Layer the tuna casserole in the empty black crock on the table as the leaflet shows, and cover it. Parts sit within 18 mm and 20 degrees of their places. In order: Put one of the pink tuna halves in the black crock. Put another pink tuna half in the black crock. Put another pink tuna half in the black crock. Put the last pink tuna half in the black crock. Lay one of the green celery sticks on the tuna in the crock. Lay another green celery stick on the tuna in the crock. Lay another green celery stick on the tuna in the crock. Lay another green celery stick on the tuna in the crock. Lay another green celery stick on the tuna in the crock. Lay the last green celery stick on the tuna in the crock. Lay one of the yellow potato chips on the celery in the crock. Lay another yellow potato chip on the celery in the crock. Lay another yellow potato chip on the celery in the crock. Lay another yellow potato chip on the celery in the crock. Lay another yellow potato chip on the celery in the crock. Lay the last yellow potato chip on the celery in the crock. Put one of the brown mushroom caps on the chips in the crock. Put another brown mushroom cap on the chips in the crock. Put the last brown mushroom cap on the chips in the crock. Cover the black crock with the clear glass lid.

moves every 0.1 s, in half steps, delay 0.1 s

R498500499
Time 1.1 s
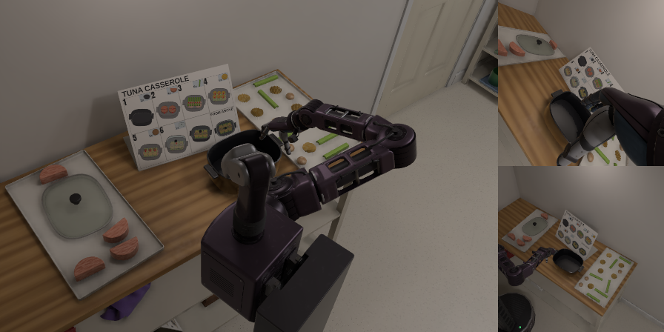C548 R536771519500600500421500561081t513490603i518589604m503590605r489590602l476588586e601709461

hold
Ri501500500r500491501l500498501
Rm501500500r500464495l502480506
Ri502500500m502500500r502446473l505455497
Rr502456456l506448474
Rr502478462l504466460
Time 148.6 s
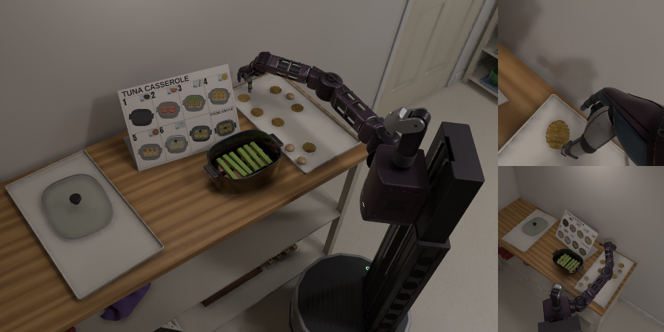C548 R514829661499600501442498582042t513502605i513576606m505537562r492534556l482533550e591789615

hold
R501524498
R501550496
R503558497
R503550497
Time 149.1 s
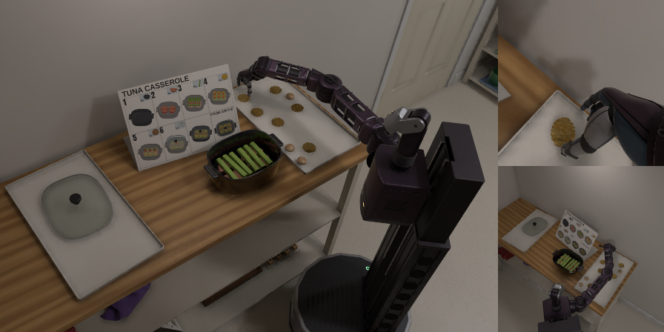C548 R514838661499600501442499582042t513502605i513576606m505537562r492534556l482533550e592793615

R503538497
R501528498
R501518498
R501514498
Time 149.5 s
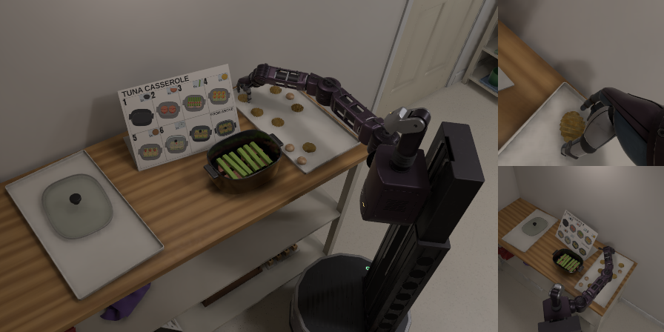C548 R514844661499600501442498582042t513502605i513576606m505537562r492534556l482533550e591796615

hold
R501502498
Rt499500500
hold
hold
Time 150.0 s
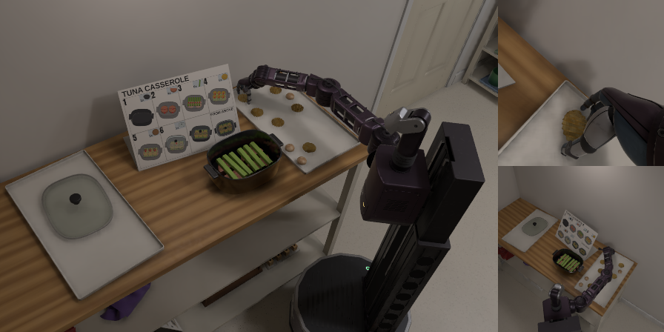C548 R514844660499600501442499582042t513502605i513576606m505537562r492534556l482533550e591796615

R502504499t500504500i500497500
hold
Ri500497500
Rt500504500i500497500
Rt500505500i500497500
R500502500501500502500t499500500i500496500
hold
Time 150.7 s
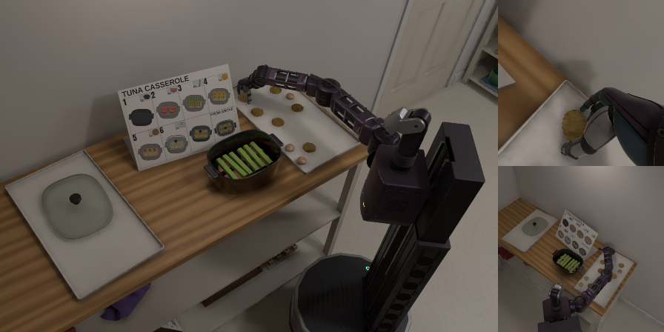C548 R514845660499600501442499582040t513502604i513573606m505537562r492534556l482533550e591796615

hold
R501502498i500496500
hold
Ri500496500
Ri500496500
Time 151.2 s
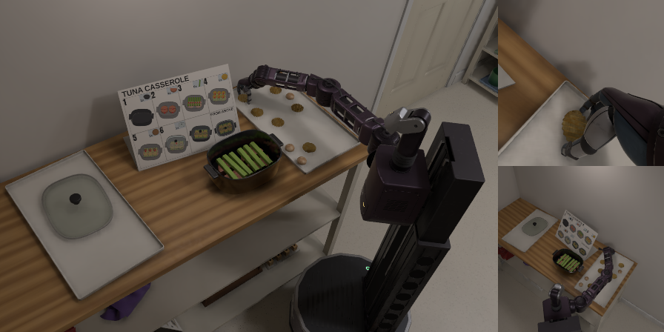C548 R514844660498600501442498582039t513501604i512569606m505537562r492534556l482533550e591796615

Ri500496500
Ri500496500
Ri500496500
Ri500495500
hold
hold
Ri501495500
Ri501494500
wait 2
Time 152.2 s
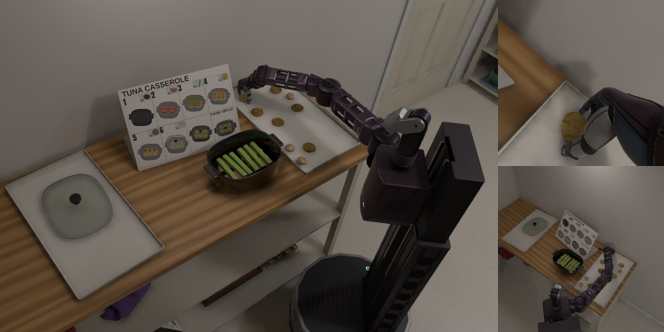C548 R514844661498600501442498582038t513501604i512567606m505537562r492534556l482533550e592796615

hold
R501502498499500498500
Ri500493499
hold
hold
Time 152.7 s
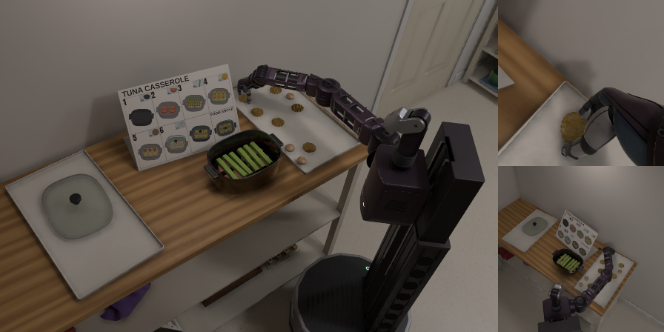C548 R514844661498600501442498582037t512501604i512565605m505537562r492534556l482533550e591796615

R503502497t500501500i500499500
Rt500506500i501495499m500500499r500500499l500500499
Rt501511501i502490499m500500497r500500498l500500498
Rt501514500i502487498r500500497
Rm500500497l501500498
Rt500514500i501488498m500500497r500500498l501500498
